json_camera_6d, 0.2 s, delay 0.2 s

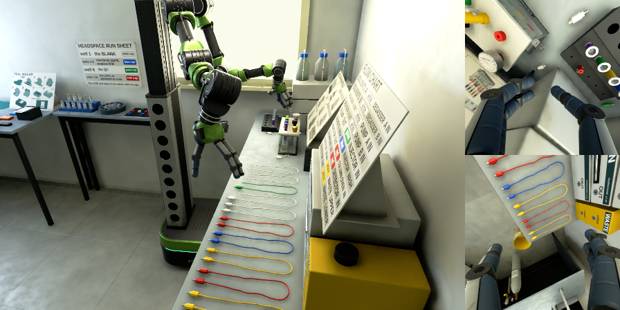R -47 48 839, 16 97 19, 85 -4 -53, 126, tips 0 -75 146, 12 74 147, -12 74 147. L 318 -292 1771, 41 86 30, -41 -12 91, 26, tips 0 22 146, 12 -21 146, -12 -20 147. Base. Camera 757, -3 -88 -47
{"right": {"position": [-0.047, 0.048, 0.839], "rotation": [0.506, -0.245, 0.827, 0.847, -0.040, -0.530], "gripper": 0.126, "thumb": [0.000, -0.075, 0.146], "index": [0.012, 0.074, 0.147], "middle": [-0.012, 0.074, 0.147]}, "left": {"position": [0.318, -0.292, 1.771], "rotation": [-0.819, 0.488, -0.302, -0.406, -0.119, 0.906], "gripper": 0.026, "thumb": [0.000, 0.022, 0.146], "index": [0.012, -0.021, 0.146], "middle": [-0.012, -0.020, 0.147]}, "base": [0.000, 0.000, 0.000]}

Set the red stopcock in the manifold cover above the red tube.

{"right": {"position": [-0.047, 0.048, 0.839], "rotation": [0.506, -0.244, 0.827, 0.847, -0.041, -0.530], "gripper": 0.126, "thumb": [0.000, -0.075, 0.146], "index": [0.012, 0.074, 0.147], "middle": [-0.012, 0.074, 0.147]}, "left": {"position": [0.308, -0.289, 1.827], "rotation": [-0.991, 0.108, 0.078, 0.025, -0.420, 0.907], "gripper": 0.026, "thumb": [0.000, 0.022, 0.146], "index": [0.012, -0.021, 0.146], "middle": [-0.012, -0.021, 0.147]}, "base": [0.000, 0.000, 0.000]}
